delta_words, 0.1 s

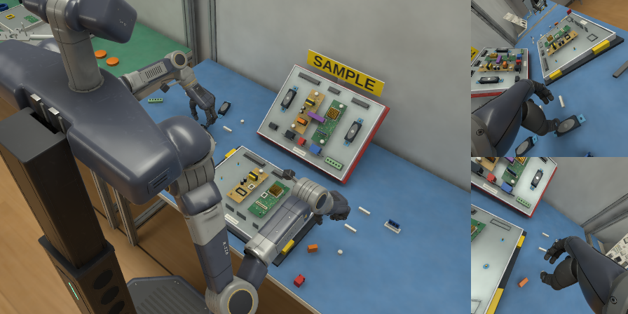R 265 1025 727, 0 100 0, 80 0 60, 25, tips 15 27 124, 24 67 125, 6 67 125, -10 40 66, -21 39 59. L -114 1087 1208, 1 100 0, -84 1 54, 40, tips 15 -19 125, 23 -74 125, 7 -74 125, -10 -41 66, -22 -39 60. Base. Camera 1978, 1 73 68, 100 -1 0

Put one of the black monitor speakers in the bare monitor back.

R right 0t500500501l499500500 L left 15 down 26 away 18 tipaway 0 open 1t500500500i500501500r500500500l500500500 B500500500
